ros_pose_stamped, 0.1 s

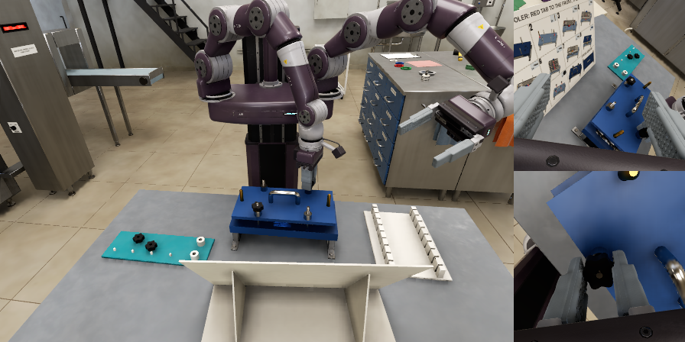R 329 125 150, 1 1 -100, 90 -43 1, 28. L 513 329 372, 27 -88 -40, -87 -40 29, 94. Base. Camera 1075 39 651, -85 -8 -52, -7 100 -4
right_pose: {position: {x: 0.3289, y: 0.1253, z: 0.1496}, orientation: {x: -0.844, y: -0.536, z: -0.006, w: 0.001}}
right_gripper: {position: 0.0282}
left_pose: {position: {x: 0.5125, y: 0.3292, z: 0.3723}, orientation: {x: 0.744, y: -0.385, z: 0.382, w: 0.392}}
left_gripper: {position: 0.0935}
base: {forward: 0.0000, left: 0.0000, turn_left: 0.000}

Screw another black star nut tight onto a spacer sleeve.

right_pose: {position: {x: 0.3292, y: 0.1257, z: 0.1496}, orientation: {x: -0.850, y: -0.527, z: -0.004, w: 0.000}}
right_gripper: {position: 0.0000}
left_pose: {position: {x: 0.5123, y: 0.3292, z: 0.3724}, orientation: {x: 0.744, y: -0.385, z: 0.381, w: 0.392}}
